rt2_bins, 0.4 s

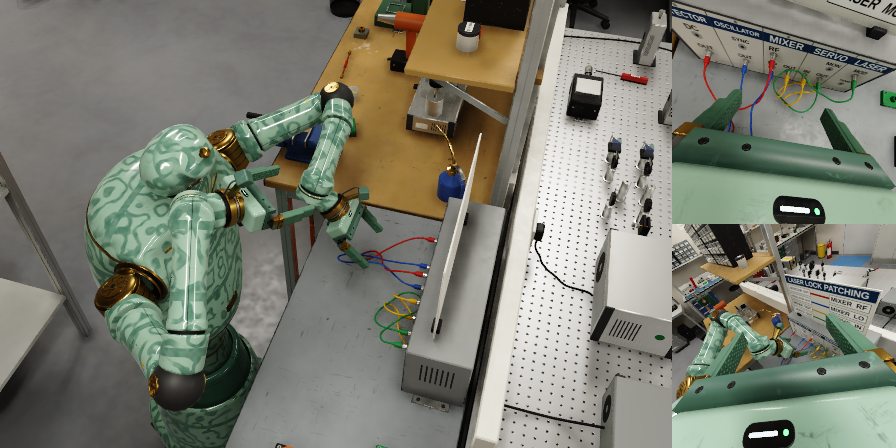R 367 -46 565, 54 79 -29, 81 -58 -8, 110. L 476 152 219, 66 0 -75, 1 -100 1, 110. Base. Camera 752 -866 1475, -22 63 -75, 95 32 -1

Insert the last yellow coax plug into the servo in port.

1 128 128 128 128 128 128 0 128 128 128 128 128 128 0 128 128 128
